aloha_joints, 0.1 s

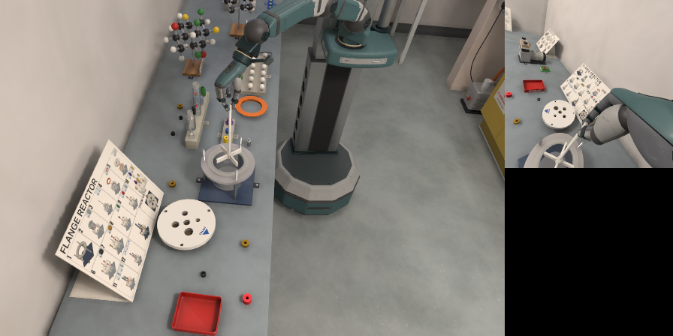R joints 44 55 37 46 24, 646 -536 378, 26 9 -96, 45 -89 4, 0, tips 15 38 125, 16 57 126, 6 44 67. Torso joints 700. Base. Camera 1614 -550 1173, -66 7 -74, 4 100 5
[0.776, 0.963, 0.647, 0.799, 0.417, 0.00, 0.015, 0.038, 0.125, 0.016, 0.057, 0.126, 0.006, 0.044, 0.067, 0.700, 0.000, 0.000, 0.000]

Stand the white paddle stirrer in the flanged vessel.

[0.780, 0.976, 0.632, 0.800, 0.415, 0.00, 0.016, 0.043, 0.123, 0.017, 0.052, 0.125, 0.006, 0.044, 0.067, 0.700, 0.000, 0.000, 0.000]
